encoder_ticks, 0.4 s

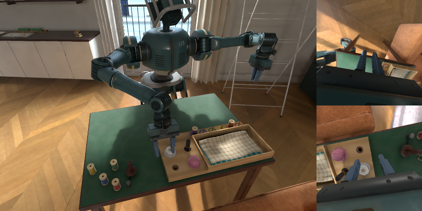R joints 101 28 -107 74 -88 70 45, 609 -162 103, 26 0 -97, 4 -100 1, 52. L joints 110 93 -91 119 98 -106 -62, 320 424 185, 1 1 -100, 100 1 1, 16. Torso joints 288. Base. Camera 1037 -274 666, -78 16 -61, 23 97 -3
3192,2362,826,2893,1044,2847,2555,52,3294,3103,1014,3407,3162,839,1345,16,288,0,0,2048

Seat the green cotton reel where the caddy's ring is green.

3210,2496,814,2973,1021,2858,2578,52,3293,3103,1013,3407,3162,840,1345,16,288,0,0,2048
